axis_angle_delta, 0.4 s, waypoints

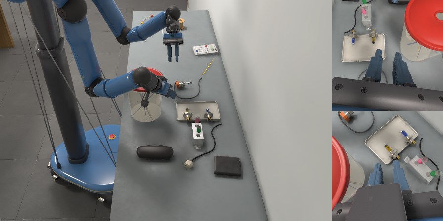R 458 -311 190, 50 43 -75, 79 -59 20, 23. L 483 -96 239, -2 -70 -72, -97 19 -15, 24. Base. Camera 403 -1454 1096, 2 75 -66, 100 -4 0

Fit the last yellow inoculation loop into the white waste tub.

right position: 0.0 0.0 0.0
left position: 8.3 8.0 -6.8; rotation: 0.95 -0.30 -0.04 26.2
base: 0.0 0.0 0.0
